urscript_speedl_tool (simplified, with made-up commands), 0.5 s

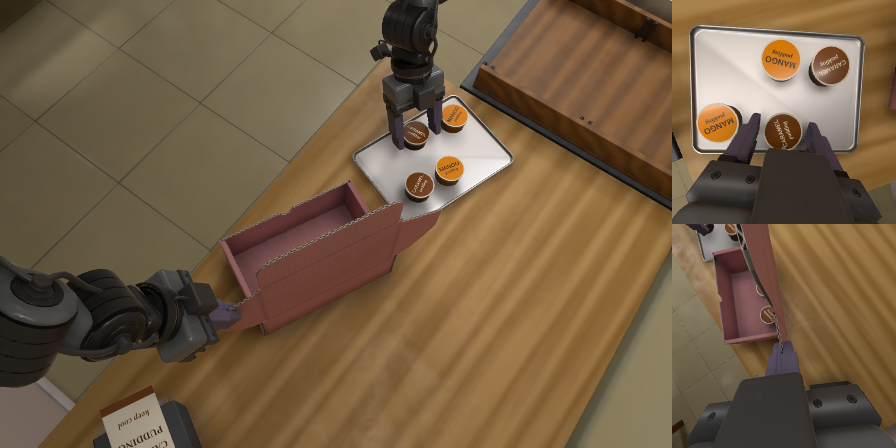R -126 732 195, 43 87 23, 47 0 -88, 2. L 165 891 579, 17 92 -34, -90 0 -44, 65. Base. Camera 1721, 2 91 41, 100 -2 0

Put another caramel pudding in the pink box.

right: speedl(in_tool([0.000, 0.000, 0.000, 0.00, 0.00, 0.00]), a=5)
right: rq_move(242)
left: speedl(in_tool([0.000, 0.000, 0.000, 0.00, 0.00, 0.00]), a=5)
left: rq_move(96)
set_base([0.000, 0.000, 0.000])
